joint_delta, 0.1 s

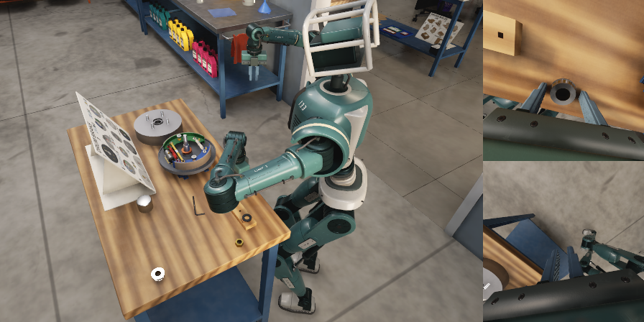R joints 105 75 -87 112 -79 105 -66, 385 -359 205, 0 0 -100, -97 -26 0, 16. L joints 81 44 -99 128 76 -82 135, 326 135 15, -1 -1 -100, 76 -65 0, 63. Torso joints 381. Base. Camera 72 1020 947, 19 -72 -67, -96 -26 1

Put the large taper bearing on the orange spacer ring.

L500500500500500500500460 B500500500
